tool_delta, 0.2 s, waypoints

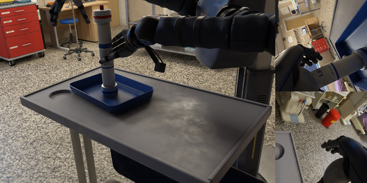R -247 173 1017, 0 100 0, -100 0 -9, 96, tips 15 -12 123, 21 106 124, 4 106 125, -13 107 122, -28 104 102. L -101 264 862, -85 46 26, -33 -6 -94, 79, tips 15 0 124, 21 -93 126, 4 -93 126, -12 -94 122, -27 -95 107. Camera 1329, -2 41 91, 100 5 0

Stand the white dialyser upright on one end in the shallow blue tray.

R500499500 L508499464500500500500t500500500i500500500m500500500r500500500l500500500
